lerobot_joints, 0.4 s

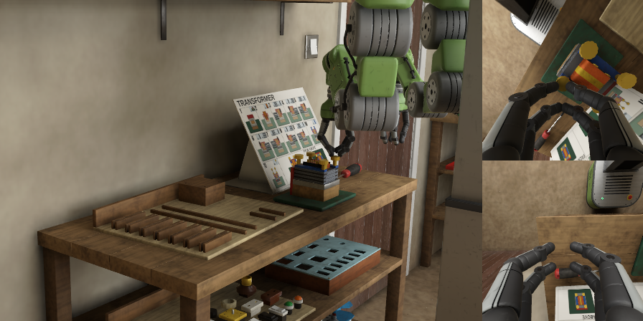R joints 50 -24 88 49 61 -149 -80, 332 -504 135, 0 0 -100, 0 100 0, 22, tips 18 -19 147, 18 19 147, -18 19 147, -18 -19 146. L joints -53 12 56 46 62 -150 -31, 378 -205 139, 0 0 -100, 84 55 0, 9, tips 19 12 146, 18 -13 146, -18 -6 143, -18 5 143. Torso joints 760. Base. Camera -513 1476 536, 57 -79 -22, -81 -59 2
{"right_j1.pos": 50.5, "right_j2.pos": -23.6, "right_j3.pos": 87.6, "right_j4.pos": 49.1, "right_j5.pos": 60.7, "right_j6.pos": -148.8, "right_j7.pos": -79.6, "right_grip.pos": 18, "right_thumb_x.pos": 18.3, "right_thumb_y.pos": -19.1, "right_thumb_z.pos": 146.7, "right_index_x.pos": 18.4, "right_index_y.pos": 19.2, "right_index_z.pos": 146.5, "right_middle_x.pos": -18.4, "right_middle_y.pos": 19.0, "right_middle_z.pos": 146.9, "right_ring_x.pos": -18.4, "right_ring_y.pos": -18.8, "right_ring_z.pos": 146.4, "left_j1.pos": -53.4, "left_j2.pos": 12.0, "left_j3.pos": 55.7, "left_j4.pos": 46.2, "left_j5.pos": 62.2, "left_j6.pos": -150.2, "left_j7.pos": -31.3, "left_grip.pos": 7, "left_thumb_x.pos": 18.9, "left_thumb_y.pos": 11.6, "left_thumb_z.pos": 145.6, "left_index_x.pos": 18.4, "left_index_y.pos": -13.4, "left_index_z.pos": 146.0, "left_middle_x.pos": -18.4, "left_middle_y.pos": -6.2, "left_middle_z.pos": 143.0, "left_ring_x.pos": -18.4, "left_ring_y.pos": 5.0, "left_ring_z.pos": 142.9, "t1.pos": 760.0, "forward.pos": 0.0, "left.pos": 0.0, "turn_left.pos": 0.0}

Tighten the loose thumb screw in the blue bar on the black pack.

{"right_j1.pos": 50.4, "right_j2.pos": -23.4, "right_j3.pos": 87.1, "right_j4.pos": 49.3, "right_j5.pos": 60.4, "right_j6.pos": -148.5, "right_j7.pos": -79.8, "right_grip.pos": 18, "right_thumb_x.pos": 18.3, "right_thumb_y.pos": -19.9, "right_thumb_z.pos": 146.3, "right_index_x.pos": 18.4, "right_index_y.pos": 19.5, "right_index_z.pos": 146.6, "right_middle_x.pos": -18.4, "right_middle_y.pos": 19.1, "right_middle_z.pos": 146.6, "right_ring_x.pos": -18.4, "right_ring_y.pos": -18.9, "right_ring_z.pos": 147.0, "left_j1.pos": -54.3, "left_j2.pos": 11.1, "left_j3.pos": 55.5, "left_j4.pos": 47.0, "left_j5.pos": 61.7, "left_j6.pos": -149.8, "left_j7.pos": -56.9, "left_grip.pos": 0, "left_thumb_x.pos": 18.5, "left_thumb_y.pos": -12.6, "left_thumb_z.pos": 131.5, "left_index_x.pos": 18.4, "left_index_y.pos": 22.7, "left_index_z.pos": 122.8, "left_middle_x.pos": -18.4, "left_middle_y.pos": 21.3, "left_middle_z.pos": 124.8, "left_ring_x.pos": -18.4, "left_ring_y.pos": -22.7, "left_ring_z.pos": 124.4, "t1.pos": 761.7, "forward.pos": 0.0, "left.pos": -0.1, "turn_left.pos": 0.0}
